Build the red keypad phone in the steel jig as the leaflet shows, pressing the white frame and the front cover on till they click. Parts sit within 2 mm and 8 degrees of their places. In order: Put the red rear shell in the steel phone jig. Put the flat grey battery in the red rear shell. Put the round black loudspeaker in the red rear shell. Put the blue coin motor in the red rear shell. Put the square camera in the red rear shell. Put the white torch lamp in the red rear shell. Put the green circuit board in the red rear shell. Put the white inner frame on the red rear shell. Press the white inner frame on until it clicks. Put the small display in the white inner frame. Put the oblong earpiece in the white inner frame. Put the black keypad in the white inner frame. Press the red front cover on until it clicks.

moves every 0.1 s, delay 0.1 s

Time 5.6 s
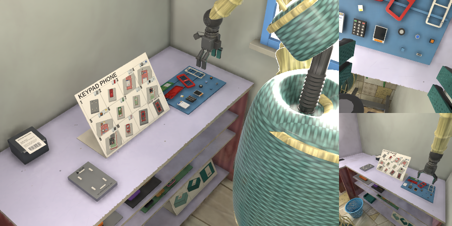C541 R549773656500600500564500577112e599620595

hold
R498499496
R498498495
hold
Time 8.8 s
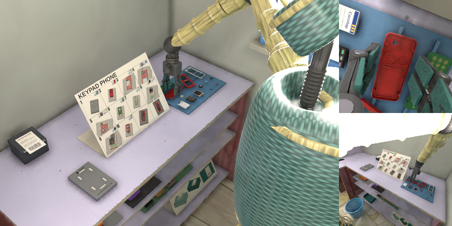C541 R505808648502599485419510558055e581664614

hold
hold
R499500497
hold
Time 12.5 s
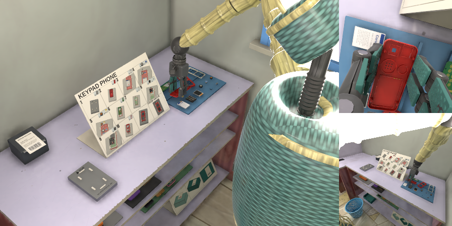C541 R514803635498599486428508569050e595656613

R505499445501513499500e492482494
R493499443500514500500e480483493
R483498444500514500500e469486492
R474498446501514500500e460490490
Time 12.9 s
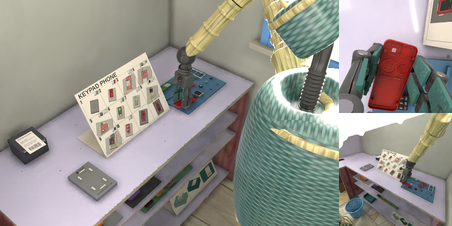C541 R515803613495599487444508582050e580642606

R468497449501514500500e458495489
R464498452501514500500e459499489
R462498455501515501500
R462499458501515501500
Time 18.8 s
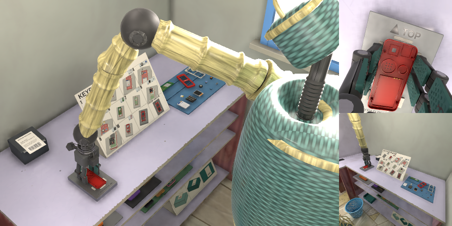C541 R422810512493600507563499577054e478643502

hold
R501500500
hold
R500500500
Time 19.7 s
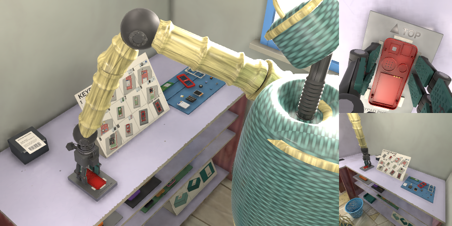C541 R421808512493599507563499577055e479641502

R515484517
R525490528499500499500
R533497538
R536500542499500499500
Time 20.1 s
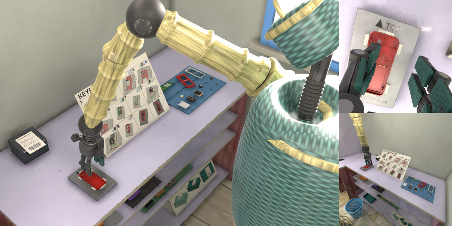C541 R430802521493600506564499577053e484634512

R537501542
R537500541500500498500
R537500541
R536500542499501499500
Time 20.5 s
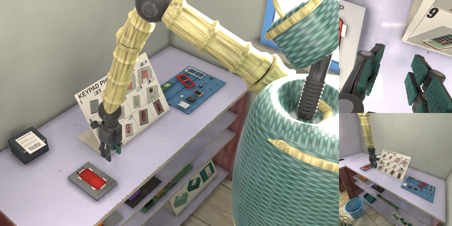C541 R446803539495600505563499577044e490631527

R536500542
R537500543500500499500
R537500542500500498500
R535500541
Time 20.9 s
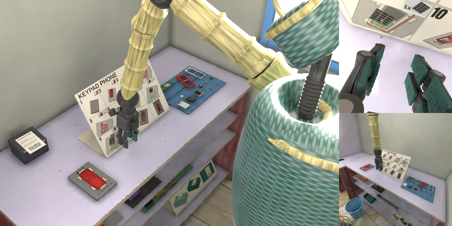C541 R462803558496600504564500577044e500629545

R536500542500500499500
R536500543499500499500e529499541
R536500543e531501541
R536501543500500498500e531501537
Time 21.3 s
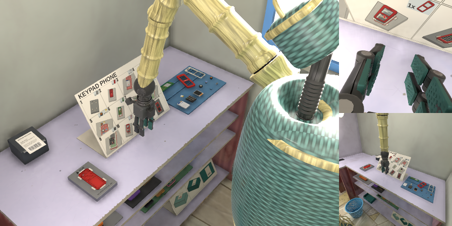C541 R478803576497600503564500577044e512629563

R535500542
R534499542500501499500
R535500543500501499500
R535500544500500499500
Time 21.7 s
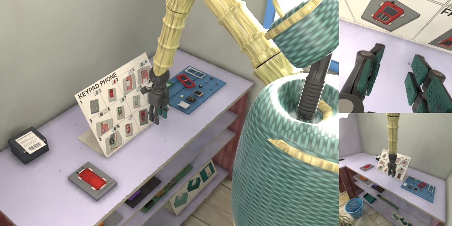C541 R493803595498600502564500577044e528630578

R533500544499500499500
R532500544
R531500544500500499500
R526500538
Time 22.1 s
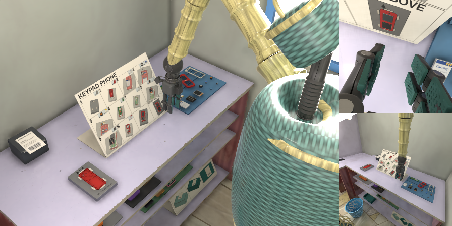C541 R508803614499600500564500577044e546633591

R520503530500500499500
R513508521
R508513514
R504512506501500499500
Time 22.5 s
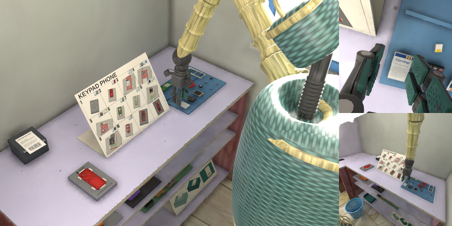C541 R516806626500600500564500577044e554638597

R501508501
R499503499
hold
hold
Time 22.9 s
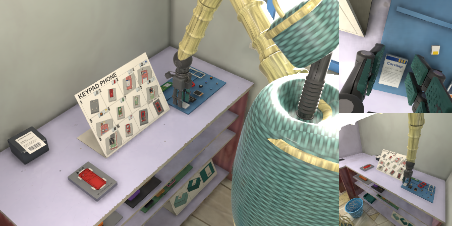C541 R516809627501600500564499577044e552640598

hold
R500500499
R500501499
R501502499
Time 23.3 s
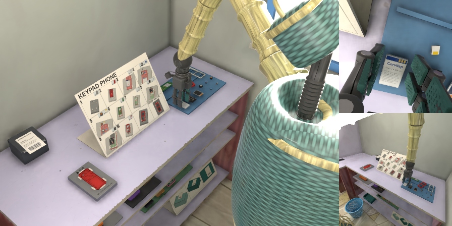C541 R516809627501600500564499577044e552640598

R501503499
R500504499
hold
R500500500
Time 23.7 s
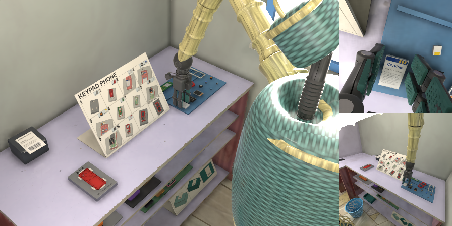C541 R516811627501600500564499577044e551641598

R500499500500500500487
hold
hold
hold
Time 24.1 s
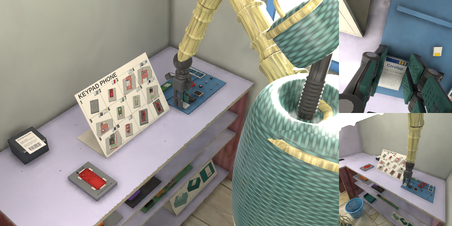C541 R516811627501600500564499577034e551641598

hold
R500500499500500500496
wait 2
R501493499
R500487498e509489498
R497482493e506486495
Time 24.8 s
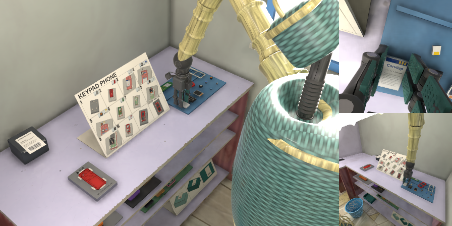C541 R516808627501600500564499577034e553639598

R494482487e498484490
R489488479
R485495473
R482499468
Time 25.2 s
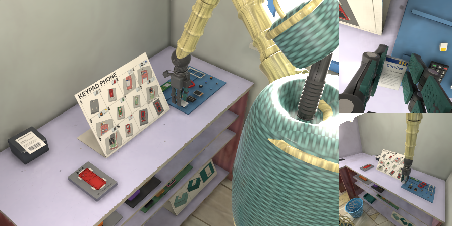C541 R512803619501600500564499577034e548633592

R479500464
R475499460
R471499457
R469499456
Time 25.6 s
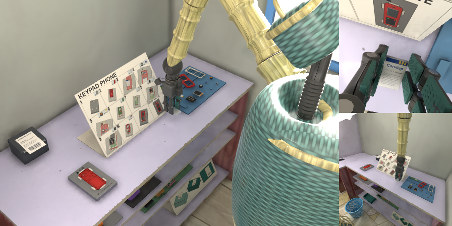C541 R501803602501600501564499577034e533631582

R469499456
R469499457
R468499457
R468499458
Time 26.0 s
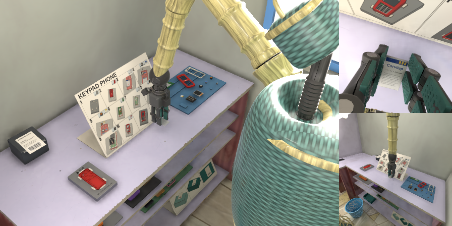C541 R488803584502600501564498577034e517630568

R467499458
R467499458499500501500
R468499458
R468499458
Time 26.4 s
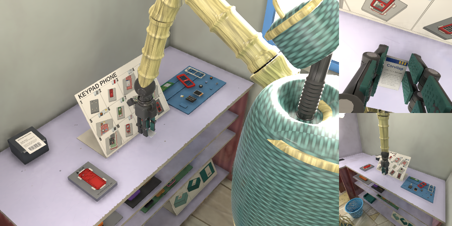C541 R473803566501600500564499577034e506630554

R467499458e478502469
R467499457e480503470
R468499458e481503469
R468500459e482504468
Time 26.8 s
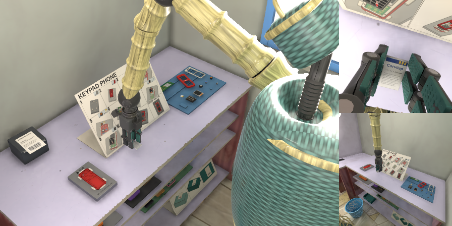C541 R459803548501600500564499577034e496631540

R468500458e483505468
R468499457e484505468
R468498458e485505469
R468499458
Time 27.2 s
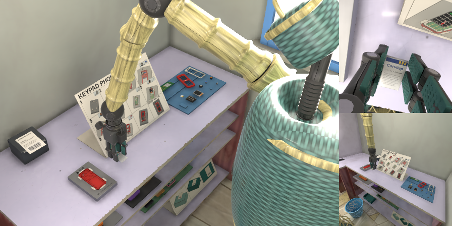C541 R445803530501600501564499577034e488633525

R469500459
R472500464
R476499469
R481499476
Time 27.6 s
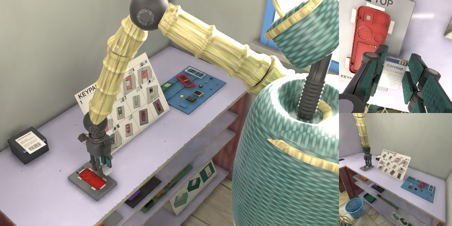C541 R432803514501600500564499577034e483636513

R486501481
R490507486
R493513491
R496512495
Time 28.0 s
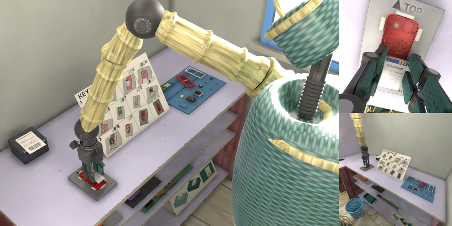C541 R427806507501600500564499577034e480640508

R499507499
R500502500
hold
R500500500
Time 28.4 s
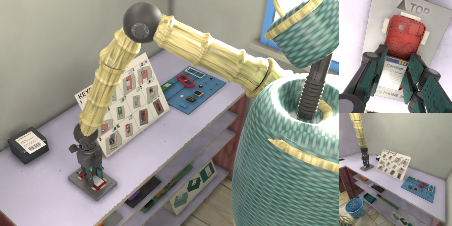C541 R427808507501600500564499577034e479641508

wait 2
R501501500
R501502500
hold
R500501500
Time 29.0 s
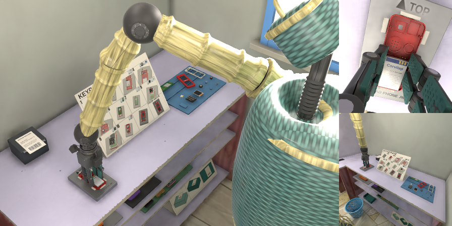C541 R427809507501600500564499577034e479642508

hold
hold
hold
R500500500500500500510
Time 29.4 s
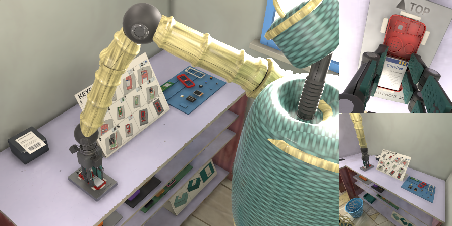C541 R427809507501600500564499577034e479642508

R500499500500500500505
hold
hold
hold
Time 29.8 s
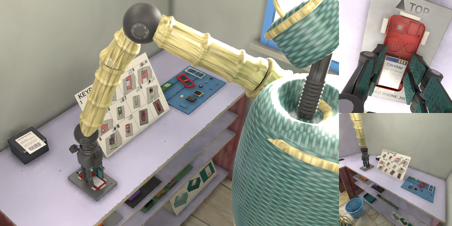C541 R427809507501600500564499577039e479642508

hold
R500494499
R501488501500500500491
R507484508
R514485517
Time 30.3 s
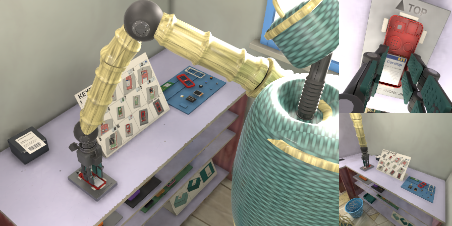C541 R428805509501600500564499577030e481638509

R522491529501500501500
R530497539502500502500
R533500543502500502500
R534500543502500502500
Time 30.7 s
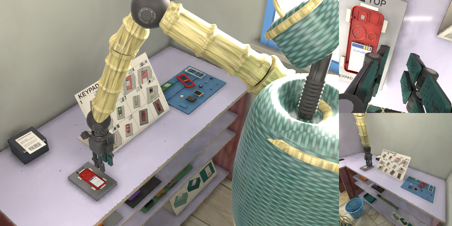C541 R440802524498600502564499577030e486632518

R533500544
R533500544502500501500
R533501544502500502500
R533500543502500502500
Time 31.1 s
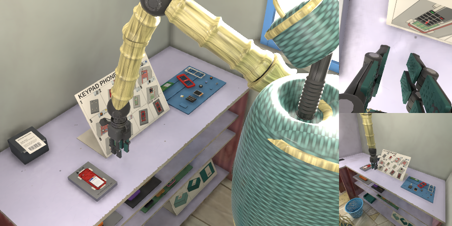C541 R455802543495600504564500577030e492629530

R534500543502501502500
R533500543502500501500
R533500543502500501500
R533500543502500502500
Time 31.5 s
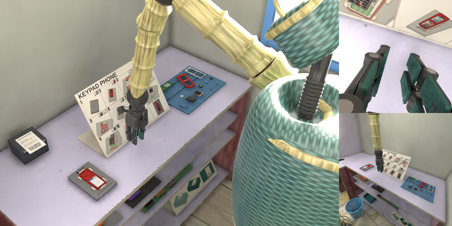C541 R469802562492599507564500577030e500628544

R534500543502500502500
R534500543502500502500
R533500544503500502500
R532500543
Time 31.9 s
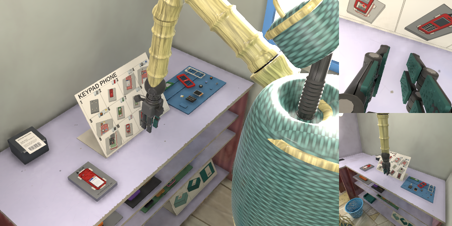C541 R484802581489599509564500577030e511627559

R532500543502500501500
R533500544502500502500
R533500544502500502500
R532499544502501502500
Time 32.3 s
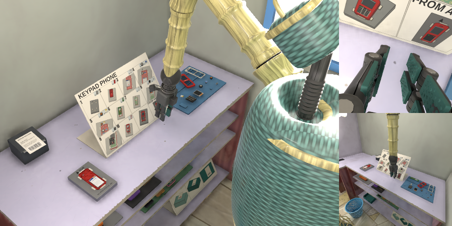C541 R498802600486598511564500577030e525628574

R532499544503501502500
R531500544
R530500544502500501500
R531500545502500502500
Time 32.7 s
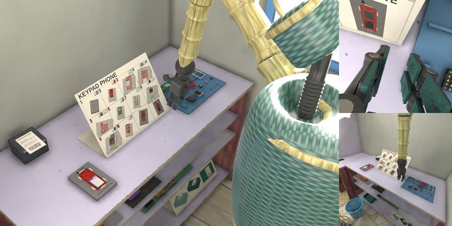C541 R512802619484598514564500577030e543630588

R530499545502500502500
R529499546502500502500
R528499546503500502500
R528500546
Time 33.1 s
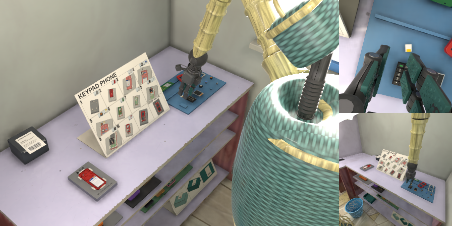C541 R525802639481597516564500577030e566634599

R527500546502500502500e556516520
R527499545502500502500e558520519
R524499539502500502500
R518500531
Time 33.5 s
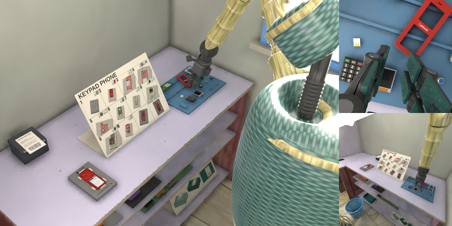C541 R536802659478596518564500577030e591642607

R511506520502501500500
R506509511502501500500
R501508502
R499504496
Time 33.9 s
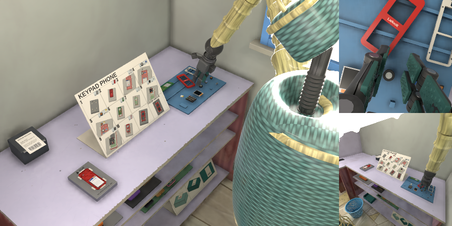C541 R540808667477595519564500576030e593645609

R497499492
R497497492
hold
hold
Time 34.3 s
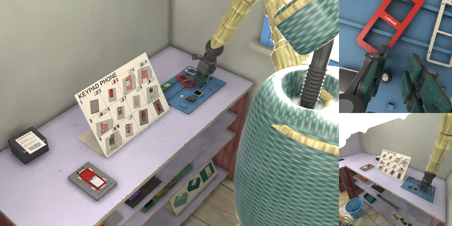C541 R540808667477595519565500576030e587641606

hold
hold
hold
hold
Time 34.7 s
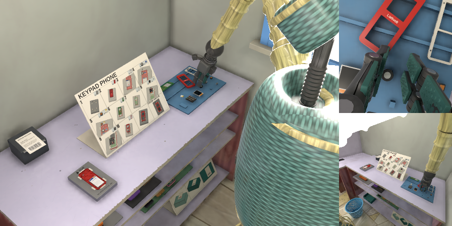C541 R541807666478595520565499576030e585639605

R496500497500499500500
R495500496500498501500
R494500496
R495500497
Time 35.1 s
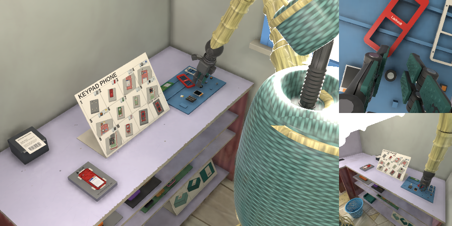C541 R539807664476595520563500577030e586640606

R497501498
hold
hold
hold
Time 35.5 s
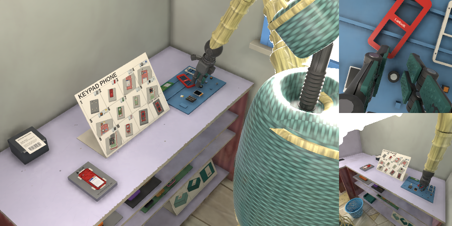C541 R539806664477595520563500577030e588641607

hold
hold
R498503501
R498503501
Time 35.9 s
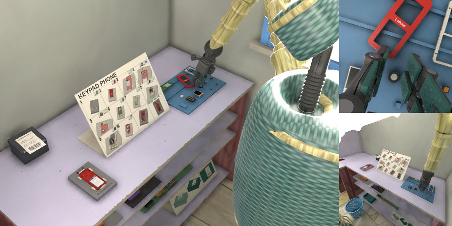C541 R538807664476595520563500577030e590643608

hold
hold
hold
R500501499
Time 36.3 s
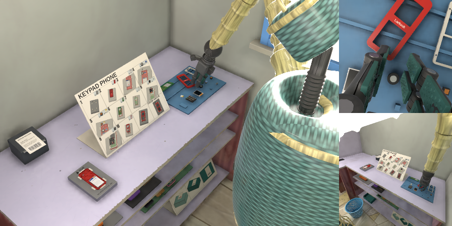C541 R538807664476595519563500577030e591644608

hold
R500500499500501499500
R501500499
hold
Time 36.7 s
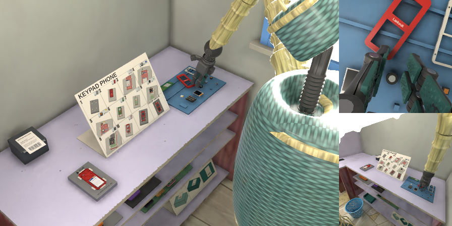C541 R539808665477595519564500577030e589644608

R500499498
R500498498
R500499497
R499499497
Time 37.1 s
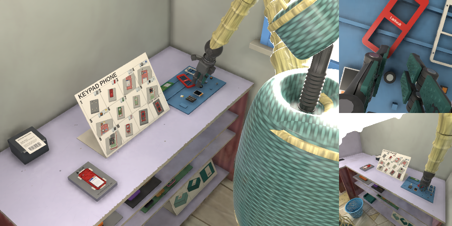C541 R540808665477595519564500577030e589643608

hold
hold
hold
hold
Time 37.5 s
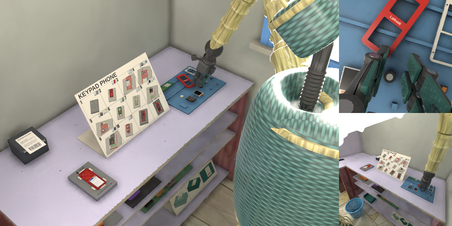C541 R540808665477595519564500577030e588642607

hold
R498498495
R497497494
hold
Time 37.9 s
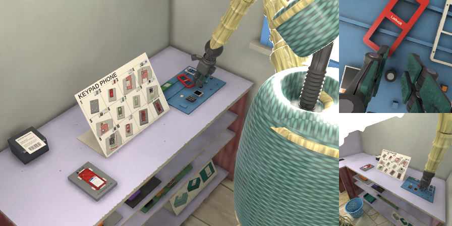C541 R539807665477595520564500577030e587640606

R498499497
hold
hold
hold
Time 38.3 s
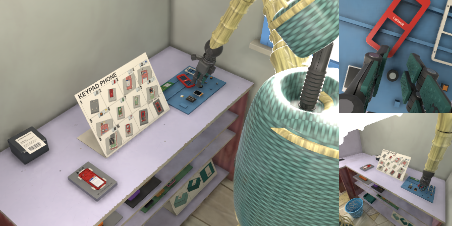C541 R539807664477595520564499577030e587640606

R498502499
R498504500
R498505500
R498505500
